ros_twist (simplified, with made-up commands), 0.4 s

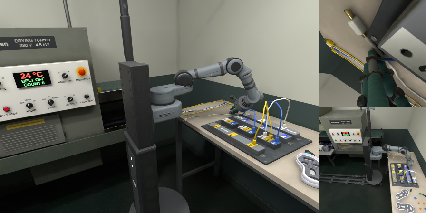R 657 21 872, 25 75 -62, -19 -59 -79, 19. Base. Camera -355 -874 1385, 39 86 -34, 90 -43 -5

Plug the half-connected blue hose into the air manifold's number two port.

twist: {linear: {x: 0.001, y: 0.000, z: 0.006}, angular: {x: 0.00, y: 0.00, z: 0.00}}
gripper: {position: 0.000}
cmd_vel: {linear: {x: 0.000, y: 0.000}, angular: {z: 0.000}}
